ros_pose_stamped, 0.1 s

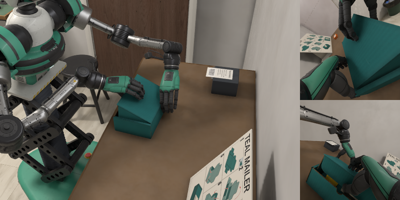R 469 -6 102, 40 31 -86, 86 20 47, 51, tips 15 14 124, 21 79 125, 4 80 125, -13 83 121, -27 80 109. L 593 54 49, 13 1 -99, -5 100 0, 85, tips 15 3 124, 21 -97 125, 4 -97 125, -13 -97 122, -27 -94 107. Base. Camera 870 -901 861, -27 73 -63, 94 33 -2
right_pose: {position: {x: 0.4691, y: -0.0061, z: 0.1023}, orientation: {x: 0.580, y: 0.771, z: 0.252, w: 0.072}}
right_gripper: {position: 0.0513}
right_thumb: {thumb_x: 0.0148, thumb_y: 0.0136, thumb_z: 0.1244}
right_index: {index_x: 0.0210, index_y: 0.0792, index_z: 0.1253}
right_middle: {middle_x: 0.0039, middle_y: 0.0805, middle_z: 0.1254}
right_ring: {ring_x: -0.0125, ring_y: 0.0826, ring_z: 0.1214}
right_little: {little_x: -0.0274, little_y: 0.0801, little_z: 0.1094}
left_pose: {position: {x: 0.5934, y: 0.0537, z: 0.0490}, orientation: {x: -0.026, y: 0.997, z: 0.002, w: 0.066}}
left_gripper: {position: 0.0847}
left_thumb: {thumb_x: 0.0149, thumb_y: 0.0026, thumb_z: 0.1243}
left_index: {index_x: 0.0213, index_y: -0.0972, index_z: 0.1253}
left_middle: {middle_x: 0.0042, middle_y: -0.0970, middle_z: 0.1251}
left_ring: {ring_x: -0.0127, ring_y: -0.0973, ring_z: 0.1221}
left_little: {little_x: -0.0265, little_y: -0.0942, little_z: 0.1072}
base: {forward: 0.0000, left: 0.0000, turn_left: 0.000}

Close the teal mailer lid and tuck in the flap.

right_pose: {position: {x: 0.4669, y: -0.0056, z: 0.0955}, orientation: {x: 0.577, y: 0.770, z: 0.262, w: 0.080}}
right_gripper: {position: 0.0547}
right_thumb: {thumb_x: 0.0147, thumb_y: 0.0121, thumb_z: 0.1244}
right_index: {index_x: 0.0210, index_y: 0.0822, index_z: 0.1253}
right_middle: {middle_x: 0.0039, middle_y: 0.0813, middle_z: 0.1254}
right_ring: {ring_x: -0.0126, ring_y: 0.0830, ring_z: 0.1214}
right_little: {little_x: -0.0274, little_y: 0.0839, little_z: 0.1094}
left_pose: {position: {x: 0.5923, y: 0.0532, z: 0.0481}, orientation: {x: -0.024, y: 0.997, z: 0.003, w: 0.067}}
left_gripper: {position: 0.0859}
left_thumb: {thumb_x: 0.0166, thumb_y: 0.0028, thumb_z: 0.1243}
left_index: {index_x: 0.0227, index_y: -0.0983, index_z: 0.1251}
left_middle: {middle_x: 0.0043, middle_y: -0.0972, middle_z: 0.1251}
left_ring: {ring_x: -0.0127, ring_y: -0.0975, ring_z: 0.1221}
left_little: {little_x: -0.0273, little_y: -0.0975, little_z: 0.1054}
